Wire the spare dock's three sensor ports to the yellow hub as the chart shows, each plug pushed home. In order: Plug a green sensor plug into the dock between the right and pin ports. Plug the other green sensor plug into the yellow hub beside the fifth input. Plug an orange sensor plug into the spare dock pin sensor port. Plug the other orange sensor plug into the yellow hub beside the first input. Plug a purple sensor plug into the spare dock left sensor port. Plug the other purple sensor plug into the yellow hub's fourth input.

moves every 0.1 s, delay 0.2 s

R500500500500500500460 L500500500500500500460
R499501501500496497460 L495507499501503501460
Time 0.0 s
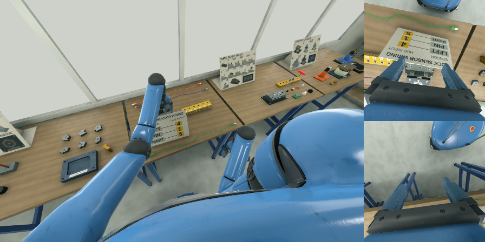C554 R574687326500600500406500465094e543654257 L471652375500600500406500465094e458615299

R497503502500490493460 L486519497501509503460
R495504503500486491500 L479528495501513505500
R494505503500485491500 L476529493501514506460
R494504503498485490460 L475528489500514507460
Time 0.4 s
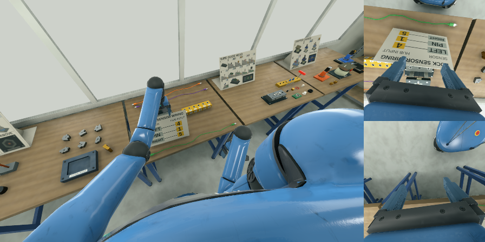C554 R573689327509600501412508453080e543654255 L466659374496600501403496477076e456620296

R495503504497486490465 L474527485499514507469
R494502504496486491500 L473525481498515507500
R493502504495486491500 L472522478497515508500
R493501504494486491500 L470520474496515509500
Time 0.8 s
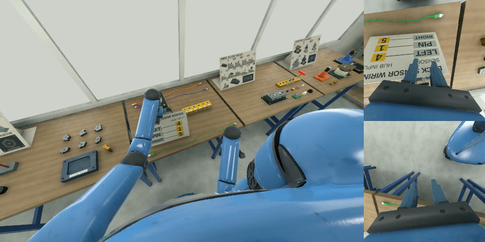C554 R571690329521598500424517437031e544654253 L456670369487599502401488496030e454626291

R493500504494487491500 L469517471495514509500
R493500505495488492500 L470514470494514509500
R493502505495488492500 L470512470493514509500
R493502506495487492500 L471510469493514509500
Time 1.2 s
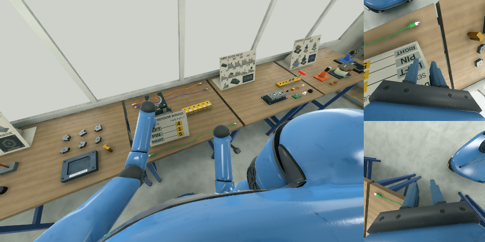C554 R567691331535594497442520421030e545654254 L443678357475597500405475519030e450636280

R494502506495487492500 L472509468493514509500
R494503506496487493500 L472506468492514509500
R494503507496487493500 L472504467492514509500
R494503507496488492500 L473502466492513509500
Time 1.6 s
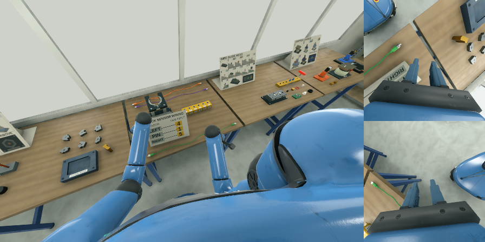C554 R564692333547588498461519410030e546654256 L430683343462592497416467542030e447644268

R494504508497488492500 L474501465491513509500
R494505508497487493500 L475499465491512510500
R494505508497488493500 L476497464491512510500
R495505509497488493500 L477496463490511510500
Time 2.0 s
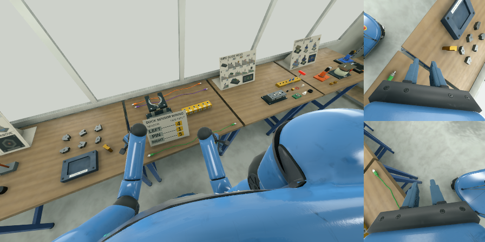C554 R562694337557582504481517403030e547654257 L418683328449586495432463563030e446650255

R495506509497488493500 L478496463488510510500
R494507509497488493500 L480497464487508510500
R494506510497488493500 L482498465486507509500
R495506509497488494500 L484500466485506508500
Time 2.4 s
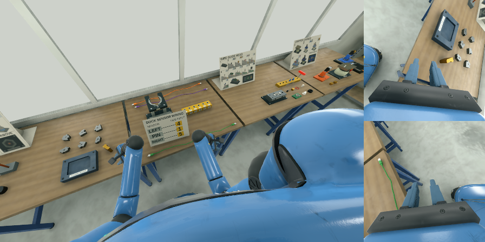C554 R559696341564576511501513401030e547654259 L408682312436576492449466579030e445653240

R495506509497488494500 L486502467484504508500
R496506509497489494500 L488502469484503508500
R495506509497489494500 L489503470484502507500
R495506509498489494500 L490505472483501506500
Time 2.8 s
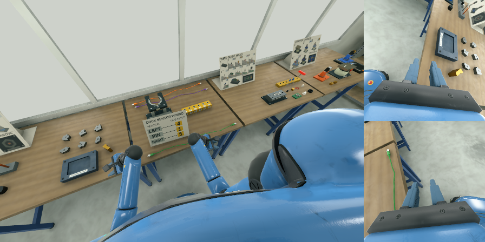C554 R557699345569570519520507402030e547654260 L401682297426564481459480589030e445654230

R496507508498489495500 L492505474484501506500
R497505505498493496500 L495503482488501504500
R499502502499497498500 L498501492
hold
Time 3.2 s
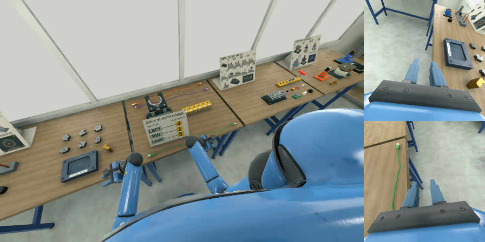C554 R555702349571565528536501407030e547654260 L397684285420551469463498593030e445654224

hold
hold
B501497500
B505488500
B509477500
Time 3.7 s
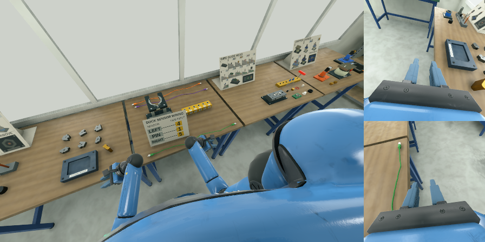C554 R555702349571564529537500407030e547654260 L396684284420550468463500593030e445654223

B514466500
B517457500
B520450500
B522445500
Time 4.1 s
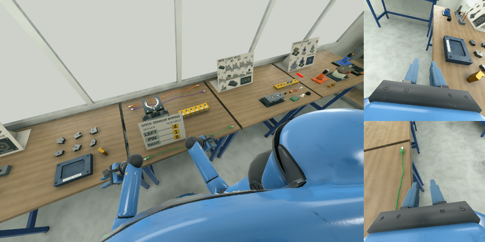C554 R556702350571564529537500407030e546654260 L397685285420551468463500593030e444654223

B524442500
B524442501
B523444501
B521448500
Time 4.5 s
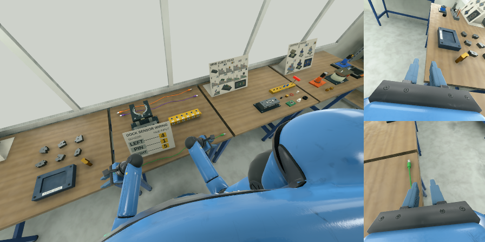C554 R555702349571564529537500407030e544654258 L396684284420550468463500593030e442654221

B518454500
B515462500
B511471500
B507483500
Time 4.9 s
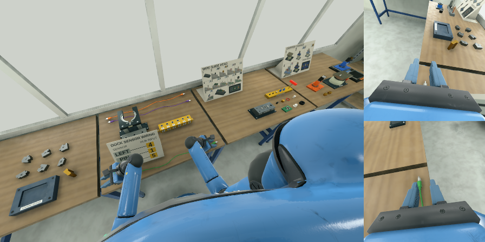C555 R554703348571564528537500407030e544654258 L396684284420550468463500593030e442654221

B503494500
hold
hold
hold
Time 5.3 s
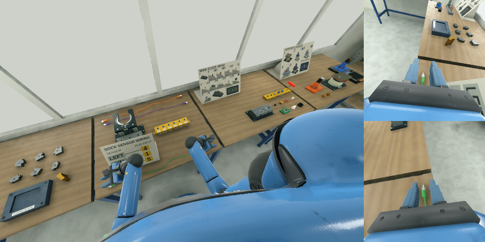C554 R555702349571564529537500407030e547654260 L396684284420550468463500593030e444654223

hold
hold
hold
hold
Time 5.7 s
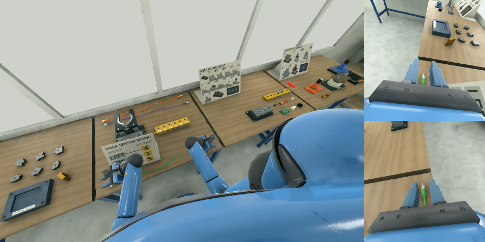C554 R555702349571564529537500407030e547654261 L396684284420550468463500593030e445654223

hold
R498502501 L498513501
R499507503 L498526504
R499510504 L499533506
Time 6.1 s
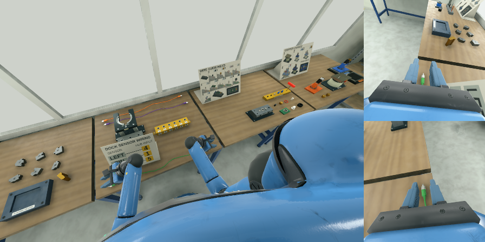C554 R555702349571564529537500407030e547654261 L396685284420550468463500593030e445654223

R499511504 L499535507
R498511503 L498534506
R498510502 L499532503
R499511501 L499528501
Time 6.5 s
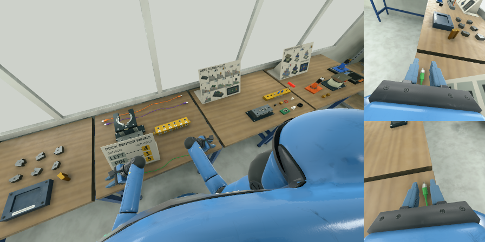C554 R554707351571564529537500407030e546654262 L395700287420550468463500593030e444654227

R500513500 L500523500
R500513500 L501517500
R500511500 L501512501
R500506500 L500507500
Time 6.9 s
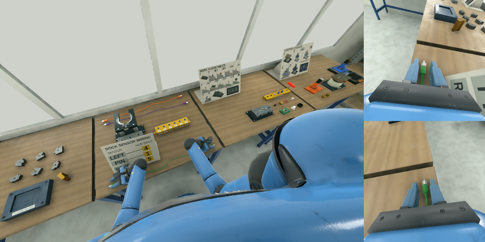C554 R554712351571564529537500407030e545654264 L395711287420550468463500593030e445654231

hold
hold
hold
hold
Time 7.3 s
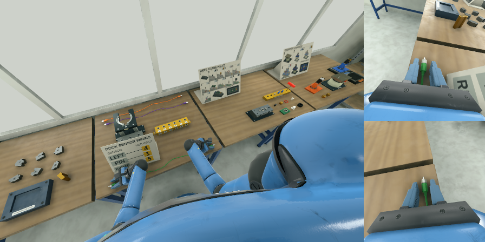C554 R554715351571564529537500407030e545654265 L395714287420550468463500593030e444654232

R500500500500500500470 L500500500500500500470
hold
hold
hold
hold
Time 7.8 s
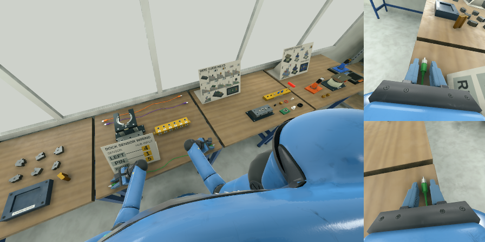C554 R554715351571564529537500407029e545654265 L395714287420550468463500593030e444654232

hold
R500497500 L500498500
R501487501501501501500 L501490502502499499500
R502477503502502502500 L501480505505497497500
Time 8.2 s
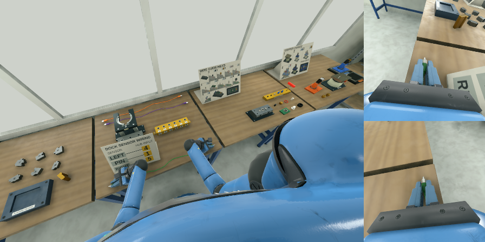C554 R554715351571564529537500407013e545654265 L395714287420550468463500593013e444654232

R503468504504503504500 L501474509509495494500
R505463505506504506500 L502472513512494493500
R506462505506505507500 L502472515514494492500
R506463506507506507500 L502471516515495491500
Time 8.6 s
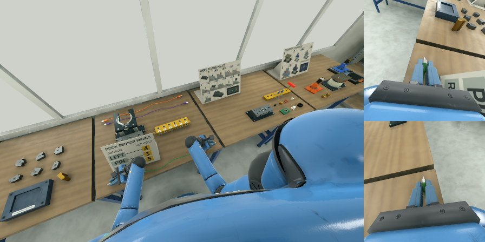C554 R555705352569566529535505406013e546654263 L395707290424557469459495591013e444654230

R506464506507505507500 L503470518516496491500
R507465506508505507500 L503469519516496492500
R506466506508505508500 L502466520516497493500
R506465508508505509500 L502463521516498493500
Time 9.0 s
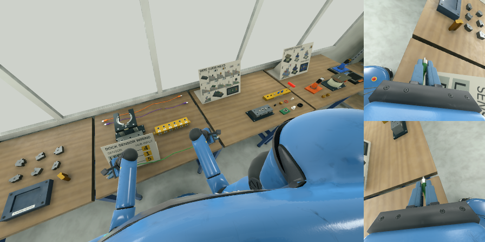C554 R557689355564570531526518405013e546654262 L397694297435573478450481585013e444654230

R506465512509505510500 L503460523517500494500
R505467516509504510500 L504458525517501495500
R503469522509504511500 L504456528517501496500
R502471529509504513500 L504456531516502497500
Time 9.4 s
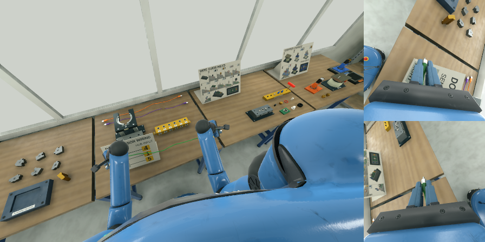C554 R560673359556575536515533407013e545654264 L398678307444583497445466576013e443654234

R501475537508503514500 L504459535514503498500
R499480543507502515500 L504464539513504498500
R497488544506502515500 L503475540510504497500
R495496542504501515500 L501486539507504496500
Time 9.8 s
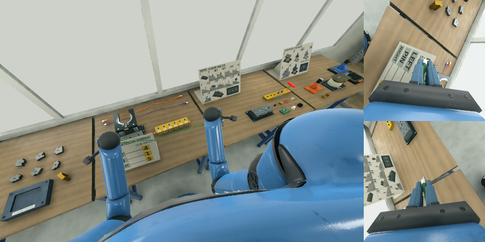C554 R561661371543579543502547412013e544653277 L400658320449584519445451568013e442653243

R491506538501500516500 L499500540506505493500
R486515533499500517500 L498511542504506491500
R480521527498499518500 L499520542501507488500
R473525522497498518500 L503525541499509486500
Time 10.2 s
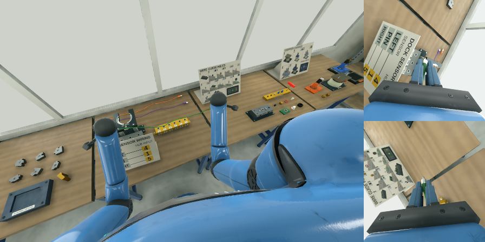C554 R559659390525585547489551414013e545649293 L401652338456584532446447565013e439649255

R469524517496498517500 L508525537498512487500
R465520512496497516500 L513522533497514488500
R461517508497495515500 L519519529496514489500
R459515504496494514500 L523516526495514489500
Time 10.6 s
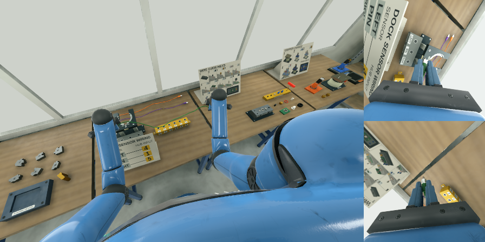C554 R548669400501590543478542412013e546646301 L402662356477591535447458573013e434644266

R455514502495494515500 L525515522496514488500
R451514501495493516500 L525516518497511487500
R451514498494493516500 L521518512498505485500
R454513496492493515500 L517519506499499484500
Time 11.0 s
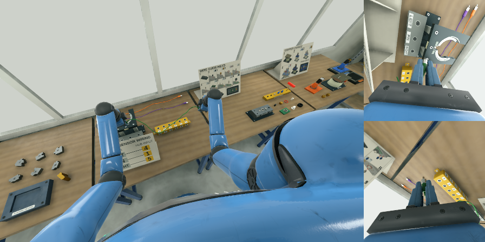C554 R530675404477590536477531408013e545644305 L411669368500595531457472586013e431638276

R459513494492494514500 L511520501500493485500
R465514493493496513500 L506521497500490486500
R471515493493497512500 L502522495499488486500
R476516494493497510500 L500523494499487487500
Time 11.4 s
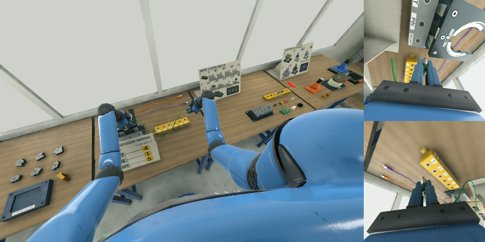C554 R510681403454586524480516403013e543641310 L419678372522593529452484586013e429635279

R480519495494498509500 L499526494499487489500
R485523495496499507500 L499528495499489491500
R491521497498500504500 L499525496500492494500
R496517498499500502500 L499519497
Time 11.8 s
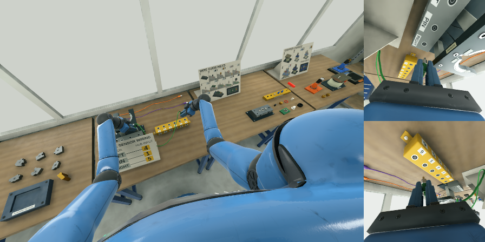C554 R499689401440579513483503402013e541639314 L419688370533588533435496576013e427638275

R499509498 L500509498500499500500
L500502499
hold
hold
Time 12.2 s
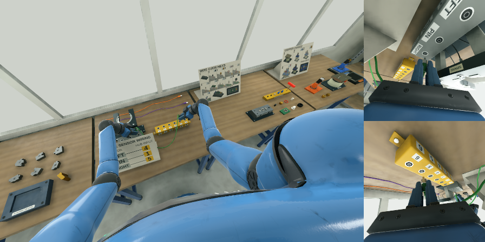C554 R496696400437577511483500401013e541638315 L419697369536586536429500570013e426639273

hold
hold
hold
hold
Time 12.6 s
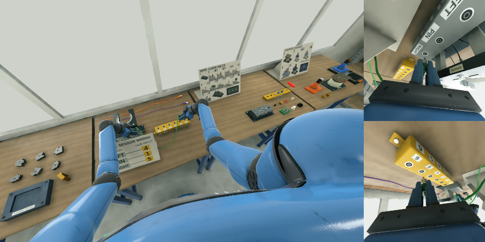C554 R496696400437577511483500401013e541638315 L419697369535586536429500570013e426639273

R502502501 L501502500
R503505502 L502505501500500499500
R502506501 L501506501
R501506501 L500506500
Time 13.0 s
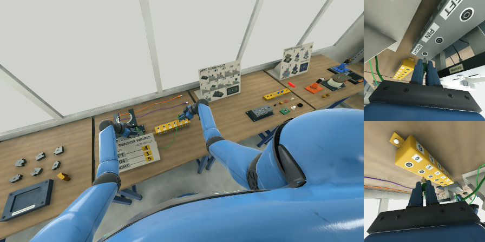C554 R497697400437577511483500401013e541638315 L419698369536586536429500571013e426638274

R500507500 L500507499
R500507500 L500507499
R500507500 L500508499
R500509500 L500509500
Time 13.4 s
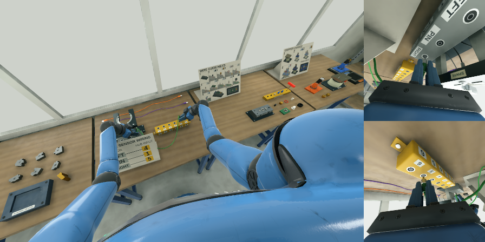C554 R497700400437577511483500401013e541637316 L419701369536586536429501571013e426638274

R500513500499500499500 L500512500
R500516500 L500515500
R500515500 L500515500
R500510500 L500511500
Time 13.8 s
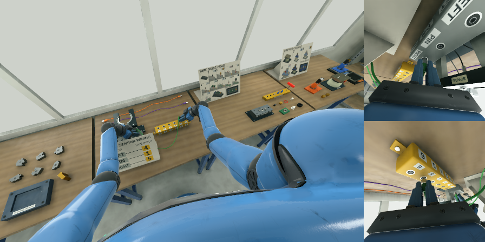C554 R496702402436576511483501401013e541636319 L419702370536585537429500571013e425638276

R500505500 L500504500
R500500500 L500499500
R500499500 L500498500
hold
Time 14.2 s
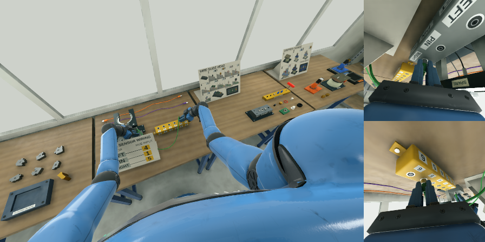C554 R497703401436576511483500401013e541636319 L419703370537585537429500570013e425638276

hold
R501499500501500500517 L500498500500500500517
hold
hold
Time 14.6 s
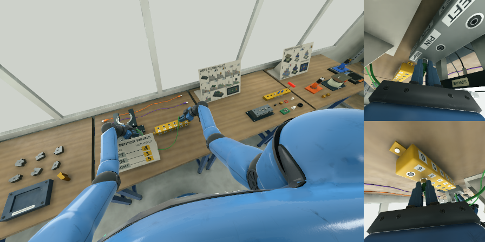C554 R497703400437577510483500401013e541636317 L419703369536586536429501571013e426638275

R500499499
hold
R500500499
R505498499500500499500 L496498496500501500500
